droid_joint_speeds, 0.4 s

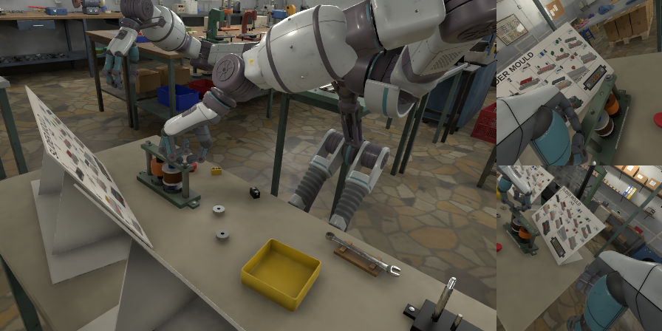R joints 17 78 42 115 90 -81 -1, 573 -530 204, 0 0 -100, 94 35 0, 51, tips 21 22 153, 30 93 155, 6 94 154. L joints 156 26 -124 114 75 -37 61, 691 -65 113, 0 0 -100, -80 61 0, 0, tips 25 -44 133, 28 -72 136, 8 -56 78. Torso joints 348. Base. Camera 1152 531 514, -67 -57 -47, -67 74 7

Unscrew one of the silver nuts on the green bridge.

[0.00, 0.00, 0.00, 0.00, 0.00, 0.00, 0.00, 0.57, 0.000, 0.000, 0.000, 0.000, 0.000, 0.000, 0.000, 0.000, 0.000, -0.12, -0.25, 0.24, 0.03, -0.17, -1.20, 1.66, 1.00, 0.000, 0.000, 0.000, 0.000, 0.000, 0.000, 0.000, 0.000, 0.000, 0.001, 0.000, 0.000, 0.000]
